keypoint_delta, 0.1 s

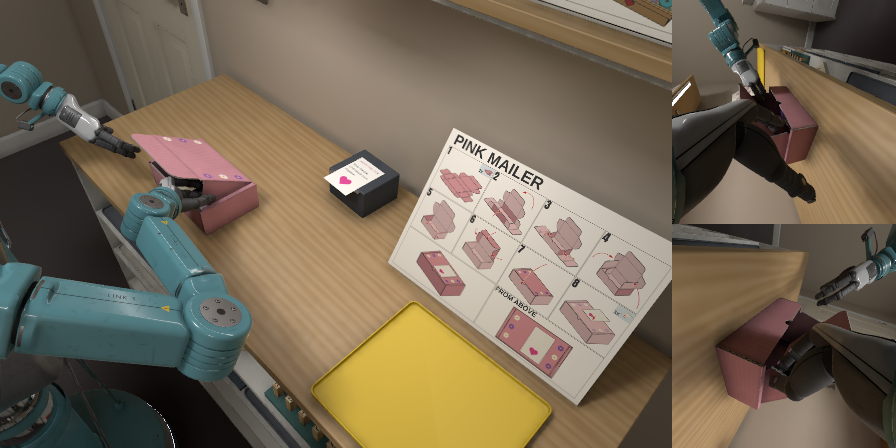R -275 722 802, 64 49 59, -68 1 73, 0, tips 16 32 123, 20 44 123, 4 43 123. L -495 702 960, 50 73 46, -68 0 74, 96, tips 15 12 123, 21 -104 125, 4 -106 125. Base. Camera 1630, 0 71 70, 100 0 0

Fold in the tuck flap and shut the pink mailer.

R501501501500502498500502499t504530487i498481489m501493495 L506476517480527474497505493t500500500i500498499m500500500 B500500500
